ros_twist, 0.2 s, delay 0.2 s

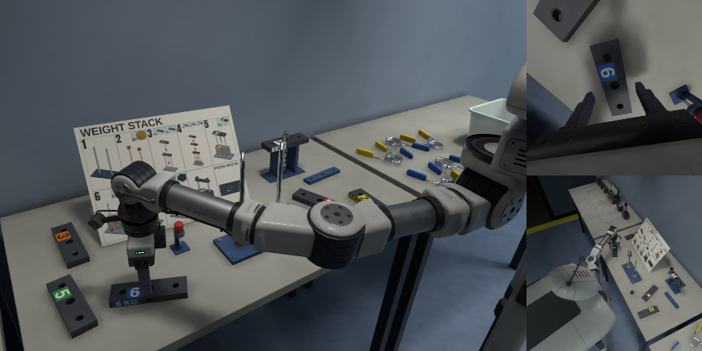R 724 482 59, 1 1 -100, 80 -60 0, 72. Base. Camera 155 801 652, 56 -67 -49, -75 -66 4

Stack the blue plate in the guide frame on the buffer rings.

twist: {linear: {x: 0.001, y: 0.001, z: -0.081}, angular: {x: 0.00, y: 0.00, z: 0.00}}
gripper: {position: 0.072}
cmd_vel: {linear: {x: 0.000, y: 0.000}, angular: {z: 0.00}}
